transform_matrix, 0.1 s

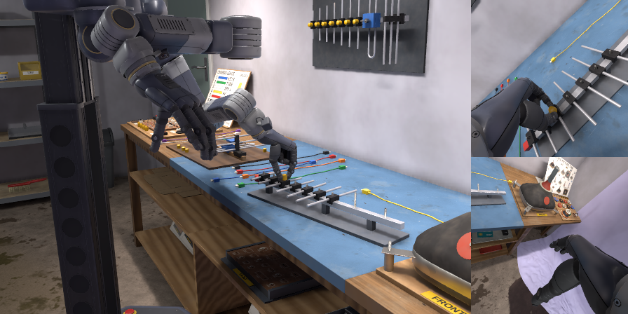R 291 -461 264, 0 0 -100, 94 -34 0, 96, tips 15 -12 123, 21 106 124, 4 106 125, -13 107 122, -28 104 102. L 476 -8 79, 3 2 -100, -89 -46 -4, 3, tips 15 -35 124, 16 -61 125, 7 -45 63, -10 -43 56, -22 -42 51. Base. Camera 464 -1270 452, -9 97 -24, 100 9 -4
right matrix: 0.339 0.941 -0.003 0.291 0.941 -0.339 0.004 -0.461 0.003 -0.005 -1.000 0.264; gripper: 0.096; thumb: 0.015 -0.012 0.123; index: 0.021 0.106 0.124; middle: 0.004 0.106 0.125; ring: -0.013 0.107 0.122; little: -0.028 0.104 0.102
left matrix: 0.458 -0.888 0.030 0.476 -0.889 -0.458 0.020 -0.008 -0.004 -0.035 -0.999 0.079; gripper: 0.003; thumb: 0.015 -0.035 0.124; index: 0.016 -0.061 0.125; middle: 0.007 -0.045 0.063; ring: -0.010 -0.043 0.056; little: -0.022 -0.042 0.051
base: 0.000 0.000 0.000

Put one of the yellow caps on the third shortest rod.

right matrix: 0.339 0.941 -0.003 0.291 0.941 -0.339 0.003 -0.461 0.002 -0.004 -1.000 0.264
left matrix: 0.458 -0.888 0.030 0.476 -0.889 -0.458 0.020 -0.008 -0.004 -0.035 -0.999 0.080; gripper: 0.004; thumb: 0.015 -0.034 0.124; index: 0.016 -0.062 0.125; little: -0.021 -0.042 0.051
